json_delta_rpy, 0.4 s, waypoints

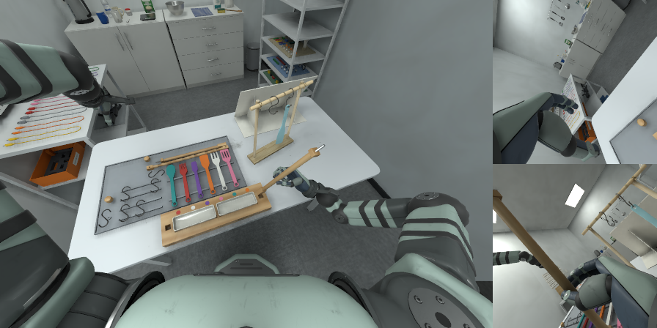R 395 -104 226, -34 91 25, 93 28 23, 11, tips 12 28 104, 20 51 105, 6 51 105, -8 36 47. L 563 451 352, 2 31 -95, -87 -47 -17, 65, tips 13 0 105, 20 -78 106, 6 -79 106, -8 -34 55. Base. Head 0 55. Camera 127 0 697, 57 0 -82, 0 -100 0

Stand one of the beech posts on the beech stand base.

{"right": {"position": {"x": -0.8, "y": -1.7, "z": -29.2}, "rotation": {"roll": 0.0, "pitch": -0.2, "yaw": 0.0}, "grip": 0.00, "thumb": {"thumb_x": 1.1, "thumb_y": 16.5, "thumb_z": -6.0}, "index": {"index_x": -1.1, "index_y": -6.7, "index_z": -2.4}, "middle": {"middle_x": -1.5, "middle_y": -9.5, "middle_z": -4.5}, "ring": {"ring_x": 0.0, "ring_y": 0.0, "ring_z": -0.1}}, "left": {"position": {"x": -0.4, "y": 0.1, "z": 0.4}, "thumb": {"thumb_x": -0.1, "thumb_y": -0.1, "thumb_z": 0.0}, "index": {"index_x": 0.0, "index_y": 0.2, "index_z": 0.0}, "middle": {"middle_x": 0.0, "middle_y": -0.1, "middle_z": 0.0}, "ring": {"ring_x": 0.0, "ring_y": 0.0, "ring_z": 0.1}}, "base": {"forward": 0.1, "left": 0.3, "turn_left": 0.0}}
